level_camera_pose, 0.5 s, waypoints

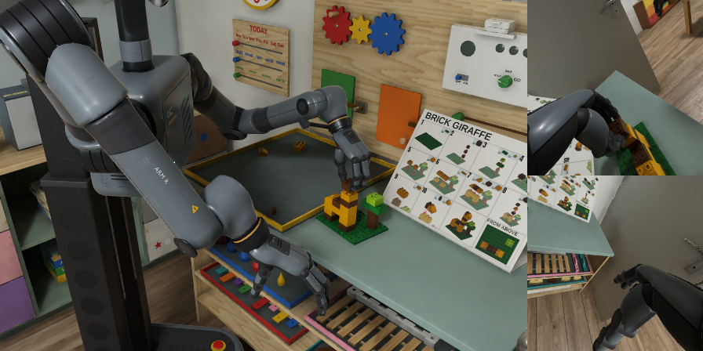R 36 593 672, 0 100 0, 99 0 -12, 96, tips 17 -13 122, 29 106 123, 6 107 125, -18 107 121. L 218 612 1123, 3 100 -3, -56 4 83, 25, tips 17 -27 123, 26 -69 124, 6 -69 125, -14 -42 56. Base. Camera 1464, -1 47 89, 100 1 0
R509648418500600500599500488096t500500500i500500500m500500500r500500500 L554653531503600497444504583025t500500500i500500500m500500500r500500500 B500500500

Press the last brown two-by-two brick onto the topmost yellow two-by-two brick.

L554656531503600497444504583010t506461482i498520493m500521491r500501501
